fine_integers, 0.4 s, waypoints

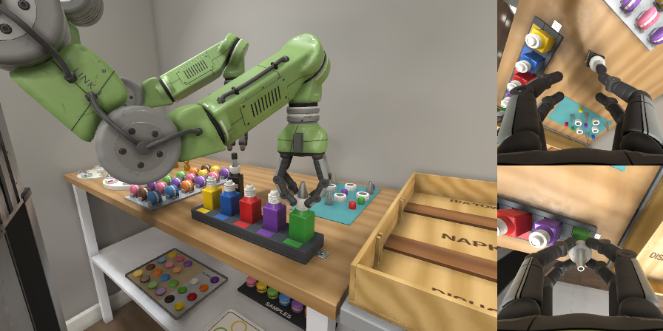R 416 -201 975, 1 0 -100, 61 -80 0, 13, tips 20 -13 146, 18 16 146, -18 15 146, -18 -15 146. L 435 99 1045, 0 0 -100, 58 81 0, 52, tips 19 34 146, 18 -34 146, -18 -34 146, -18 34 146. Base. Camera 83 -563 1170, 49 84 -25, 86 -51 -4
41583,-20090,97527,-29754,-10054,-89,1309,1959,-1343,14564,1842,1567,14578,-1842,1495,14603,-1842,-1468,14569,43453,9947,104451,-9592,-29864,-23,5231,1856,3436,14630,1842,-3394,14648,-1842,-3440,14645,-1842,3431,14647,0,0,0

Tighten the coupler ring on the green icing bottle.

41592,-20050,97924,-27217,-15669,-108,2512,1913,-2125,14570,1842,2260,14593,-1842,2175,14616,-1842,-2158,14585,43451,10003,104446,-9688,-29785,22,5338,1856,3510,14631,1842,-3426,14652,-1842,-3474,14650,-1842,3537,14649,35,2,-10
